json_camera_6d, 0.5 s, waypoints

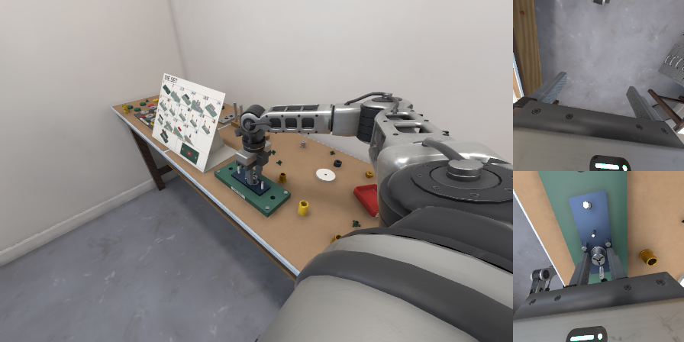R -7 22 641, 0 76 64, 66 -48 57, 31. L -424 52 130, 0 76 65, -70 46 -55, 110. Base. Head -46 40. Camera 1267, 0 -76 -64
{"right": {"position": [-0.007, 0.022, 0.641], "rotation": [-0.748, -0.429, 0.507, 0.664, -0.481, 0.573], "gripper": 0.031}, "left": {"position": [-0.424, 0.052, 0.130], "rotation": [0.719, 0.449, -0.531, -0.695, 0.464, -0.549], "gripper": 0.110}, "base": [0.000, 0.000, 0.000], "head": [-0.800, 0.700]}

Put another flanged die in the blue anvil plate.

{"right": {"position": [0.021, 0.000, 0.587], "rotation": [-0.747, -0.429, 0.507, 0.664, -0.480, 0.573], "gripper": 0.031}, "left": {"position": [-0.424, 0.052, 0.130], "rotation": [0.719, 0.449, -0.531, -0.695, 0.464, -0.549], "gripper": 0.110}, "base": [0.000, 0.000, 0.000], "head": [-0.799, 0.700]}
